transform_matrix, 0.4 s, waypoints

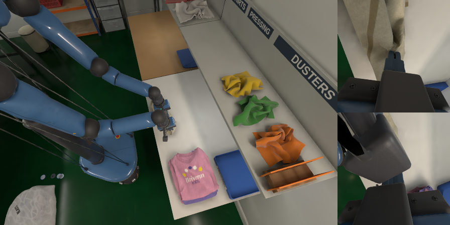R 568 -200 115, 28 14 -95, 96 -5 27, 3. L 572 -80 62, 25 -17 -95, 97 0 26, 2. Base. Camera 481 -612 1002, 10 50 -86, 97 -24 -3
right matrix: 0.009 0.960 0.279 0.568 0.989 -0.050 0.140 -0.200 0.149 0.274 -0.950 0.115; gripper: 0.003
left matrix: 0.048 0.966 0.254 0.572 0.985 -0.003 -0.173 -0.080 -0.166 0.259 -0.952 0.062; gripper: 0.002
base: 0.000 0.000 0.000

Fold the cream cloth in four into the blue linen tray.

right matrix: 0.010 0.960 0.278 0.568 0.989 -0.051 0.141 -0.200 0.149 0.274 -0.950 0.114; gripper: 0.005
left matrix: 0.047 0.966 0.254 0.573 0.985 -0.003 -0.172 -0.080 -0.166 0.258 -0.952 0.063; gripper: 0.022
base: 0.000 0.000 0.001
